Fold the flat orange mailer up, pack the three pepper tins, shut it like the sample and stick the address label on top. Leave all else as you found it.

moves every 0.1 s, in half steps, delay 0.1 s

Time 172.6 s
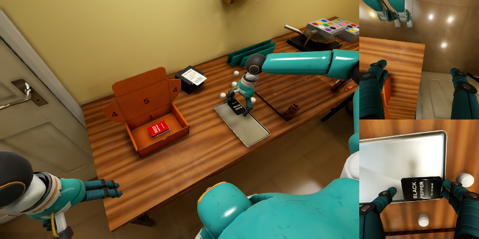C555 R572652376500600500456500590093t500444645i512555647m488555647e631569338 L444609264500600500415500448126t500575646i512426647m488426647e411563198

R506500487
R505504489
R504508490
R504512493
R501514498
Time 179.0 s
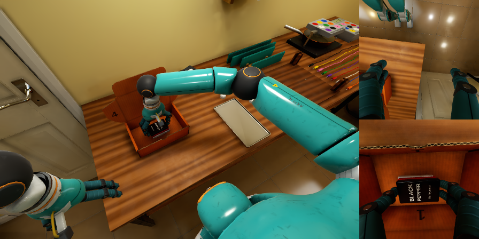C555 R476648344500600499414499449079t500450646i512547646m488547646e550580337 L444609263500600500415500447126t500575646i512426647m488426647e411563198

hold
Rt500509500i500493500m500493500
R502502501t500501500i500500501m500500501
Rt500499500i500502500m500502500
R500500500t500497500i500503500m500503500
R500498500t500496500i500503500m500503500
R500492500t500493500i500507500m500507500
R500480500t500495500
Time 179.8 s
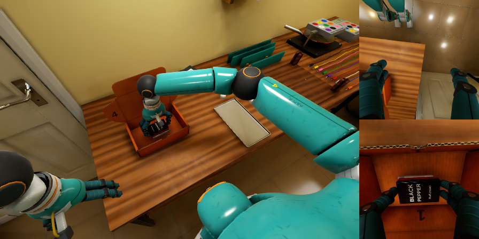C555 R476648344500600499414500449088t500446646i512551647m488551647e550580338 L444609264500600500415500447126t500575646i512426647m488426647e411563198

R500468500t500498500m500504500
R500450500
R500434500
R500428500
R501438498e499460497
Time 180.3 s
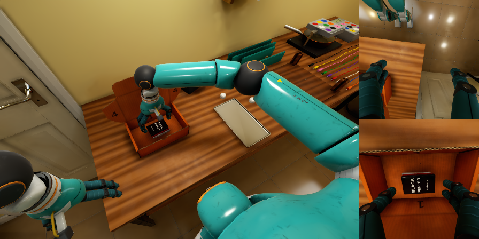C555 R476635344500600499414499449096t500443646i512556647m488556647e551573338 L444609264500600500415500447126t500575646i512426647m488426647e411563198

R500464500e498472499
R500488500e498490499
Re499504502
hold
R502498501t500507500i500496500m500496500 L499500502t500496500i500504500m500504500
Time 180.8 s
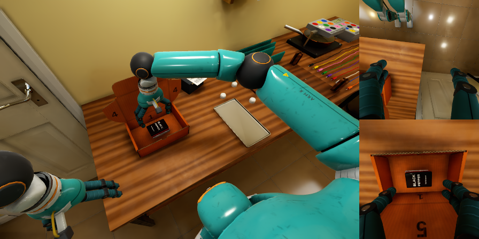C555 R476629344500600499414500449096t500443646i512556647m488556647e551569338 L444609264500600500415500447126t500575646i512426647m488426647e411563198

R510488504500496500500t500514500i500489500m500488500 L498498511500508500500t500488500i500512500m500512500
R519480507501490503500i500488500 L497496524503514499500i500512500m500512500
R524476511501486503500i500488500m500488500 L497496531503518499500t500490499i500511499m500511499
R527470513499486502500i500488500m500488500 L496496533503518499500t500493500i500511500m500511500
R534462514498482503500t500502500i500488500m500488500 L495496535504520498500t500494500i500511500m500512500
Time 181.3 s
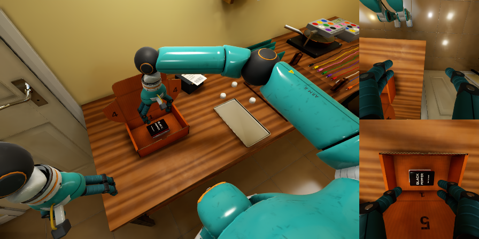C555 R480624346499600500418499443069t500456646i512543647m488542647e556567341 L443608269501600501410501457103t500561646i512441647m488441647e411565203

R540456516498478503500t500505500i500488500m500488500 L491496540504524498500t500494500i500512500m500512500
R542456520500476504500t500509500i500488500m500488500 L492492554506532499500t500494500i500512500m500512500
R543456522500474504500t500512500i500488500m500489500 L490490567506540499500t500493500i500512500m500512500
R542456524498472506500t500512500i500494500m500494500 L488490575507542497500t500492500i500512500m500512500
R538458526498468506500t500512500i500496500m500496500 L487490577508544498500t500491500i500512500m500512500
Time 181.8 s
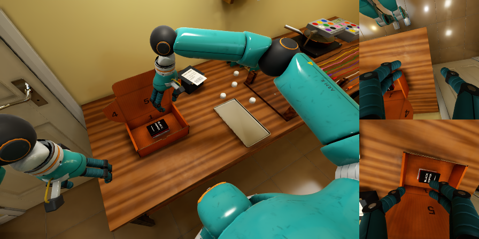C555 R491612351495600498432495427041t500467646i512525647m488525647e569562345 L441606283504600505401504485075t500552646i512459647m488459647e411569216

R533464530500462507500t500504499i500495499m500495499e536484506 L487490577508546498500t500490500i500512500m500512500
R528470534501456506500t500503500i500498500m500498500 L489490576508546498500t500491500i500512500m500512500
R525474539502452508500t500505499i500497499m500497499 L487490580508546498500t500490500i500507500m500505500
R519480541502450508500t500510497i500494498m500494498 L485490579508546498500t500488500i500505500m500505500
R513486544504448509500t500501500i500501500m500501500 L487488580508546498500t500488500i500504500m500504500
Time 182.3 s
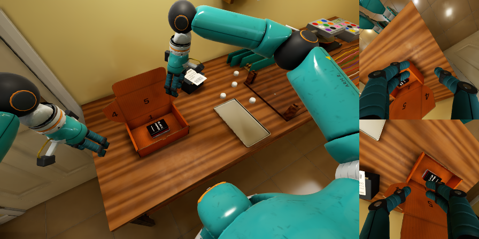C555 R499604360489599495466492406026t500477645i512520646m488520646e577560346 L437603304509599509404507527046t500537646i512474647m488474647e416571233

R505490541504446509500t500498501 L487488577508546498500t500488500
R504496543504446509500 L487490577508546498500t500494498i500507499m500506499
R502498542504446509500 L487490577508546498500t500496500i500501500m500501500
R502500542505446510500 L488492578508546498500t500498500
R500502540505448510500e485498498 L489494576507544500500
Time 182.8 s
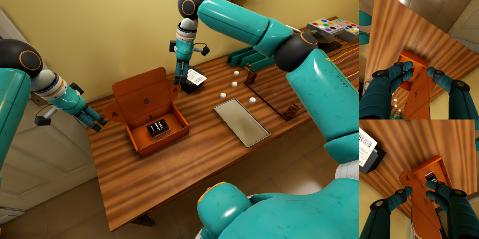C555 R500602371484598491515493401027t500477645i512522646m488522646e575562346 L434600325516598510425506565028t500525645i512480646m488479646e426569252

R499508535505456508500 L488498571507540500500
R498512525503466507500 L491500563507536500500
R498522515502476504500 L495514544507526500500
R495528508502484504500 L503530528504514500500
R492534502502490501500 L504540517502508501500
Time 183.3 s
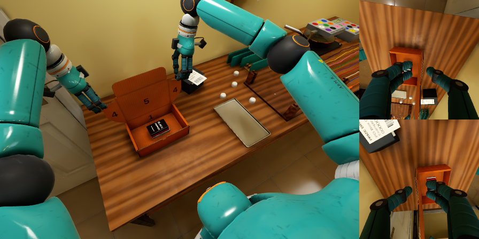C555 R500605379482598488547498412027t500477646i512522646m488522646e572564346 L433601341520598509449503586028t500523646i512479647m488479647e440565267

R493532500 L506538513
R494532498500498500500 L506538509503502499500
R495532497 L507536504
R495520497 L503524502500500500500
L502510501
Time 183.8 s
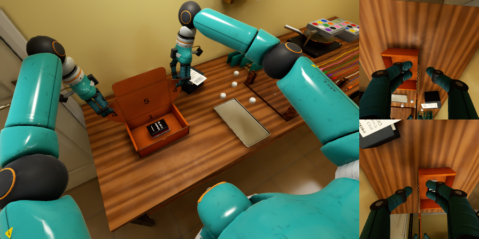C555 R498614378482597487550498414027t500477646i512522646m488522646e571569346 L434612344521597510451502587028t500523646i512479647m488479647e440571267

R500500500
hold
hold
hold
Rt500505500i500496500m500496500 Lt500495500i500505500m500505500
hold
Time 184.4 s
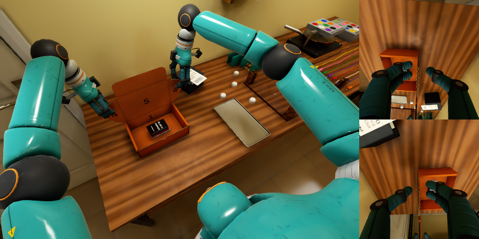C555 R498614378482597487550498414026t500478646i512521646m488521646e571569346 L434612344520597509451502587026t500522646i512479647m488479647e441571268

Rt500505500i500496500m500496500 Lt500495500i500505500m500505500
Rt500505500i500496500m500496500 Lt500495500i500505500m500505500
Rt500505500i500496500m500496500 Lt500495500i500505500m500505500
Rt500505500i500496500m500496500 Lt500495500i500505500m500505500
Rt500505500i500496500m500496500 Lt500495500i500505500m500505500
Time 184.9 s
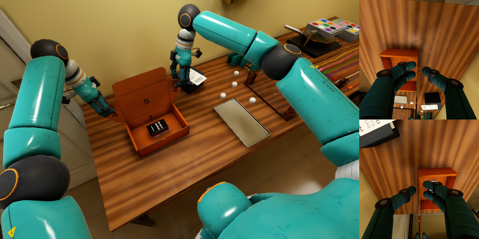C555 R498614378482597487550498414011t500486646i512515646m488515646e571569346 L434612344520597509451502587010t500514646i512487647m488487647e441571268

Rt500505500i500496500m500496500 Lt500495500i500505500m500505500
Rt500505500i500495500m500496500 Lt500495500i500505500m500505500
Rt500505500i500495500m500496500 Lt500495500i500506500m500506500
Rt500505500i500495500m500495500 Lt500497499i500503499m500503499
Rt500500499i500499500m500495500 Lt500488494i500509495m500509495
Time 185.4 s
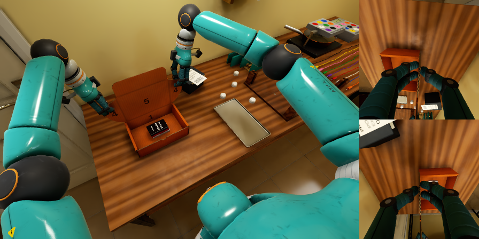C555 R498614378482597487550498413001t500492646i512510647m488509647e571569346 L434612344520597509451502587000t500509646i512492647m488492648e441571268

Rt500502499m500499500 Lt500480488i500515491m500516491
Rt500510495i500493497m500495497 Lt500477485i500518490m500519490
Rt500520490i500486494m500488494 Lt500477486i500518491
Rt500526485i500480490m500482490
R502500497502508501500m500482491 L502498497502492501500
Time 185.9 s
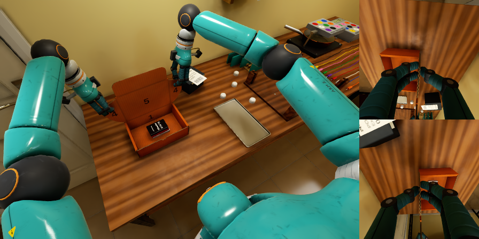C555 R498614378482597487550498414000t500494645i512509647m488508646e571569346 L434612344520597509451502587000t500507645i512493646m488493646e441571268

R505502489503526502500t500523486 L506498487503474502500e458508466
R508504479503544502500 L512500481503456502500
R507502474502560501500 L517500477502440501500
R506502473500572500500e539492506 L522500481500428500500
R500502474498580499500e527486503 L526500486500420500500
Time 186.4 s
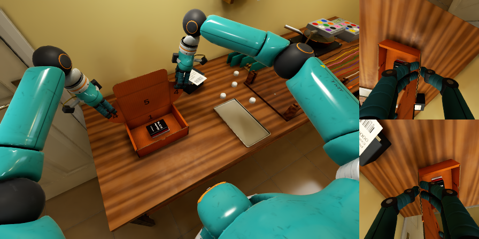C555 R500615373477597499509501400000t500494645i512507646m488509646e582569348 L437612339512598518419499558000t500507645i512494646m488492646e429574257

R495502471498584499500e514486500 L528498489501416498500
R492504469501586503500 L531500492503414499500
R488504466502586504500 L535500494504414500500
R488506466506584506500 L537504495508418503500
R488510466511578509500 L537506495514422504500
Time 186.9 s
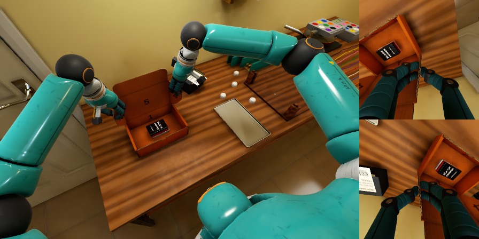C555 R498615366480596518437501423000t500494645i512508646m488508646e584566348 L445612337495597526401499485000t500507645i512494646m488493646e427576253

R490512467513570513500 L536508492518430505500e498504499
R494516468515560517500 L534510488524440503500
R498520470520546520500m500481490 L529512485529454507500
R502524471524534522500 L525516483531468510500
R509528475526522519500 L522520481530480512500
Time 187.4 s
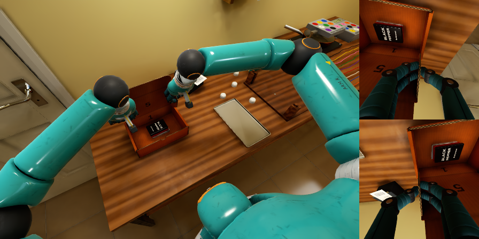C555 R497618357478587543408496462000t500494645i512507646m488508646e583567348 L452616333474588540420504440000t500507645i512494646m488493646e425580251

R512532477529512518500 L518524479532490513500
R513536480533504519500 L517528477532496516500
R515540481536500518500e503530502 L515532476535500520500
R515544481538500519500 L515534476536502521500
R514544483537498516500 L511536479534502522500
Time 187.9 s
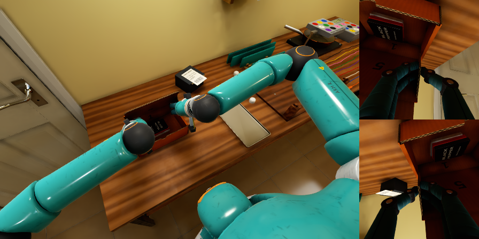C555 R500625351466565568408489463000t500494645i512507646m488509646e584574349 L456623327460566564421511439000t500507645i512494646m488493646e422589244

R511544486535496515500 L507536481532502520500
R509542489534498514500 L507532485530504519500
R507536493529498511500 L505526489526504519500
R505528496522498507500 L503520492519502515500
L502508497
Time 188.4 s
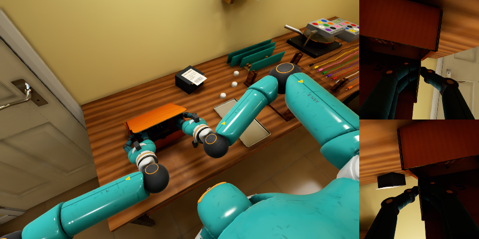C555 R503633348456540580410488457000t500494645i512507646m488509646e581586348 L458631324453540578418512445000t500507645i512494646m488493646e422600239

hold
hold
R499506502501500498500
L500500500500500500500
hold
Rt500522488i500483492m500481491
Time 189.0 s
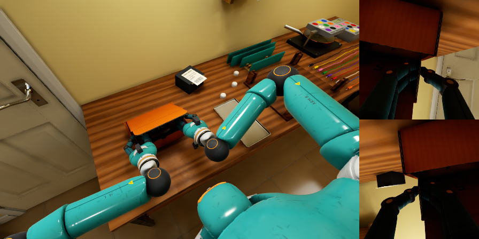C555 R503633348456539581411488457000t500494645i512507646m488509646e581586348 L458631324452539579418511445000t500507645i512494646m488493646e422601239

R498504503501502498500t500511494i500492496m500491496 L496500502498504503500
R496504507501504498500t500499500i500500501m500500501 L491500506495510508500
R497502508t500498500i500501500m500502500 L488500507492512512500
R501502506t500498500i500503500m500503500 L492500502494512513500
R506500502t500498499i500504499m500503499 L497500498496508510500
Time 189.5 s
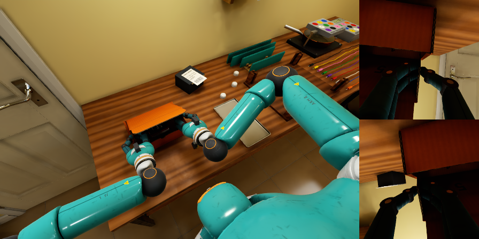C555 R503634348457539582410488458002t500490646i512509646m488511646e581587347 L456631325456539581413503451000t500507645i512494646m488493646e420598237

R510496495t500491499i500509500m500508500 L498500499497504505500
R516492486t500481499i500517500m500516500 L500502500
R520488477t500476500i500523500m500523500
R525484471t500474500i500526500m500527500e498494499
R530482467t500474500i500528500m500528500e500492500
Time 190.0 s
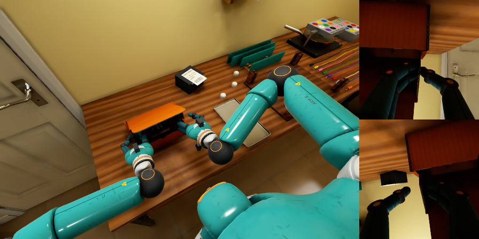C555 R507631344457539582410488458050t500466645i512532646m488534647e582586348 L456631324456539581412500452000t500507645i512494646m488493646e420597237

R548488492498508496500t500476500i500528500m500528500e519492503
R569500532491522492500t500481500i500522500m500521500e551488506
R576498563481526488500t500488500m500512500e581468507
R569484575475518487500t500492500e599440501
R550470574472506484500m500499500 Lt500478487m500519490
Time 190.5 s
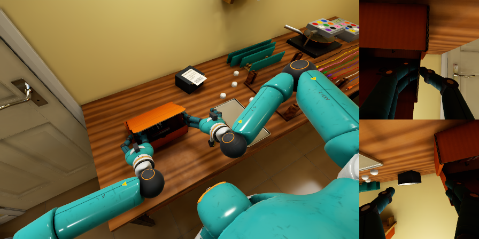C555 R523629352472552581404492472113t500438646i512562647m488576643e597579349 L457631325457539581412500453000t500506644i512492646m488492646e420597237

R532458573469498485500m500486504
R507450556465490487500m500488503
R491448540466488490500m500497501
R477446518464486494500
R463448495463488495500
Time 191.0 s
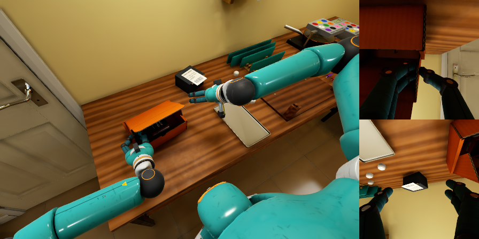C555 R525617365474576560406495466110t500436646i512562647m488563647e613561345 L456631324456539581412500452000t500506644i512492646m488492646e420597237

R451448476464488496500 Lt500480488i500520490m500521489
R443448463463488495500
R439450459464488494500e440472505
R434454458465490492500
R424470456468492487500
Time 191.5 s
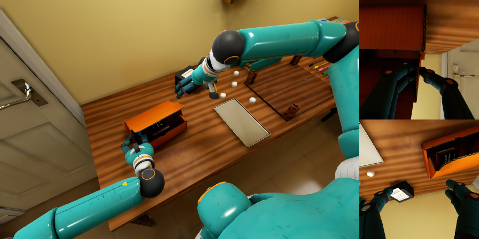C555 R510603356474592529409487460110t500436646i512562647m488563647e599554345 L456631324456539581412500452000t500506644i512492646m488493646e420597237

R412496456471494479500
R404516458478498472500
R400530463484500469500
R404540465487502468500e347510457
R412546467491502470500e356518444
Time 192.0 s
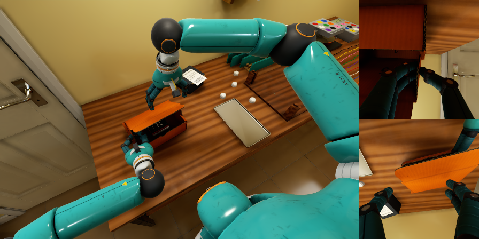C555 R486608344499600508409503460110t500436646i512562647m488563647e560555340 L456631324456539581412500452000t500506644i512492646m488493646e420597237

R437550476494500480500e398526452
R466552486496500491500
R489542495
R498522499
hold
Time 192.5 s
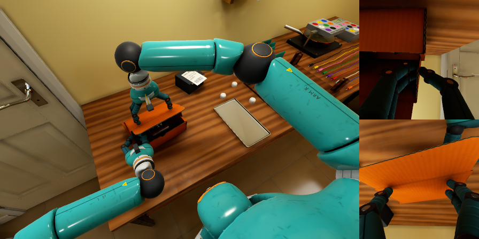C555 R477618341509599505409510460110t500436646i512564646m488563647e546561334 L456632324456540581412500452000t500507644i512493646m488493646e420597237

R501508498
Lt500480489i500518491m500519490
L501492503502494501500t500490495i500509496m500509496
L503492502502482501500t500501500i500500501m500500501e517506532
Ri500499501 L503492502500482500500t500501500i500498500m500498500
L502492501t500502500i500497500m500497500
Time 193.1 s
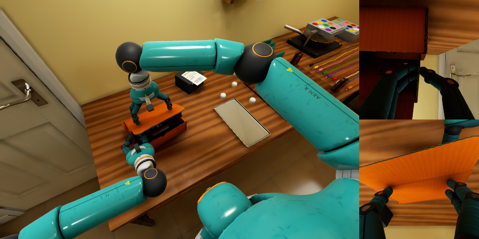C555 R476618340508600505409509460110t500436646i512564646m488563647e546561334 L456631324450539577416500446000t500509645i512492647m488492647e423598241

L502498494t500502499i500496499m500496499
Ri500498501 L503496488t500508500i500491500m500491500
L507494478t500509500i500491500
Ri500498501 L514488471m500493501
L516484463
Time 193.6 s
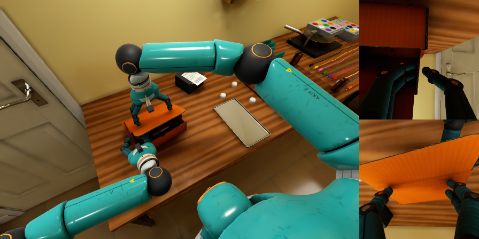C555 R477619340509599505409510460110t500436646i512564647m488563647e546561334 L457630321449539576417500444017t500518645i512483646m488484646e422598241

L516482460m500498500
L495488463502492494500
Ri500497501 L462498471500480486500
L442504480497474479500
Ri500496500 L440504486497474475500e480488464
